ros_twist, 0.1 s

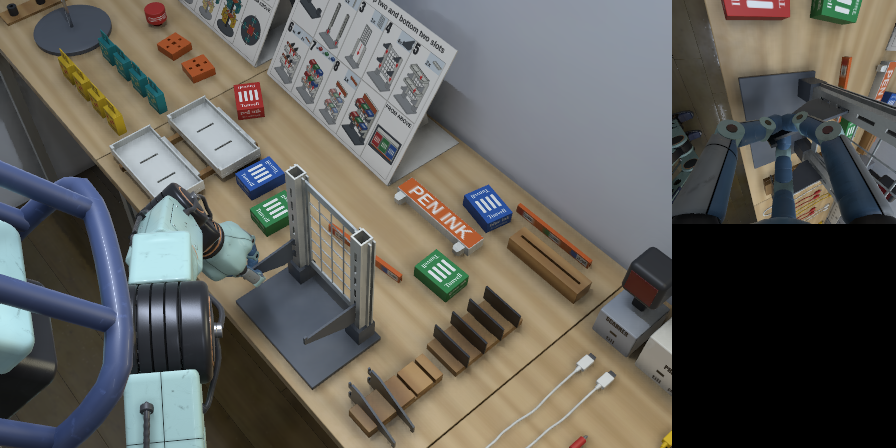R 407 504 967, 44 0 -90, 78 -50 38, 0, tips 0 -8 144, 5 0 144, -9 4 145. Base. Camera 36 -184 2062, 39 48 -79, 77 -64 -1

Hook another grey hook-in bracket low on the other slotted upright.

twist: {linear: {x: -0.005, y: 0.008, z: -0.003}, angular: {x: -0.06, y: -0.03, z: -0.11}}
gripper: {position: 0.037}
thumb: {thumb_x: 0.000, thumb_y: 0.030, thumb_z: -0.030}
index: {index_x: -0.021, index_y: -0.020, index_z: -0.050}
middle: {middle_x: 0.029, middle_y: -0.011, middle_z: -0.050}
cmd_vel: {linear: {x: 0.000, y: 0.000}, angular: {z: 0.00}}
